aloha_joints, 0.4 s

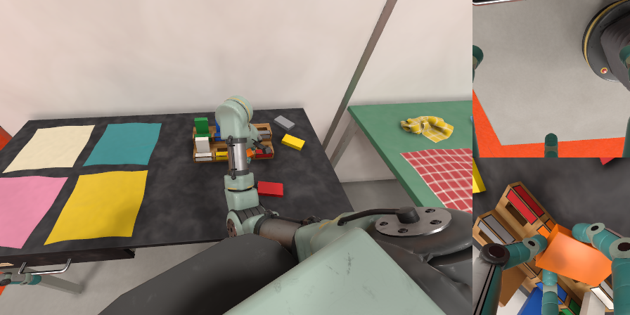R joints 33 -9 13 107 27 -154 -47, 516 -317 917, 21 -36 -91, 20 93 -32, 39, tips 0 -14 147, 31 16 149, -30 16 149. L joints 95 74 -107 122 -123 94 -71, 378 380 951, 0 -1 -100, 0 -100 1, 142, tips 0 82 147, 71 -41 147, -71 -41 147. Torso joints 417. Base. Head -28 49. Camera 94 -35 1450, 58 -32 -75, -48 -88 0
[1.662, 1.295, -1.866, 2.122, -2.155, 1.645, -1.232, 1.00, 0.000, 0.082, 0.147, 0.071, -0.041, 0.147, -0.071, -0.041, 0.147, 0.573, -0.163, 0.228, 1.867, 0.476, -2.684, -0.820, 0.27, 0.000, -0.014, 0.147, 0.031, 0.016, 0.149, -0.030, 0.016, 0.149, 0.417, 0.000, 0.000, 0.000, -0.497, 0.849]

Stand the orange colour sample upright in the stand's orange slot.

[1.662, 1.295, -1.866, 2.121, -2.155, 1.644, -1.232, 1.00, 0.000, 0.082, 0.147, 0.071, -0.041, 0.147, -0.071, -0.041, 0.147, 0.481, 0.003, -0.040, 1.924, 0.464, -2.549, -0.896, 0.17, 0.000, -0.011, 0.146, 0.020, 0.012, 0.147, -0.020, 0.013, 0.147, 0.417, 0.000, 0.000, 0.000, -0.496, 0.849]
